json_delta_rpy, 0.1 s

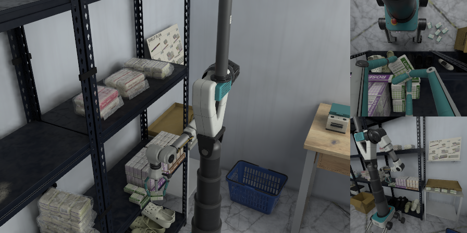R 276 50 732, -1 0 -100, 49 87 0, 68, tips 0 -41 200, -31 -18 157, -37 24 200. Base. Camera -551 1398 2117, 41 -77 -49, -88 -47 0

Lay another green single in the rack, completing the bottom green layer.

{"arm": {"position": {"x": 24.1, "y": 8.6, "z": 0.1}, "rotation": {"roll": -0.2, "pitch": 0.0, "yaw": -7.8}, "grip": 0.30}}
